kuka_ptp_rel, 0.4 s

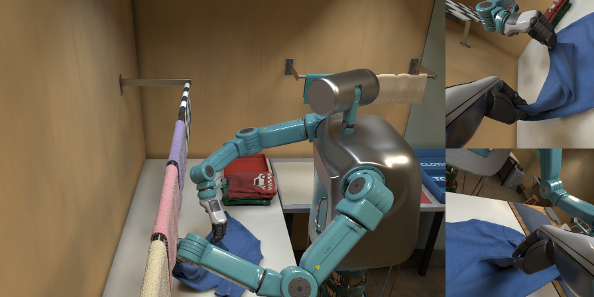R joints 83 9 -83 69 104 -68 -66, 485 52 106, 6 1 -100, -45 89 -2, 0, tips 16 42 123, 21 54 125, 4 53 124. L joints 50 29 -22 79 74 -70 -64, 616 201 122, 33 -13 -93, -27 94 -22, 0, tips 12 -43 124, 25 -46 124, 4 -54 126. Torso joints 279. Base. Camera 453 1142 986, 1 -89 -45, -100 -1 0

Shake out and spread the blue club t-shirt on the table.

R: PTP_REL {A1 -0.40, A2 5.23, A3 0.49, A4 4.02, A5 -3.73, A6 5.63, A7 6.03}
L: PTP_REL {A1 0.28, A2 -0.33, A3 -0.11, A4 -1.07, A5 0.03, A6 0.22, A7 -0.73}
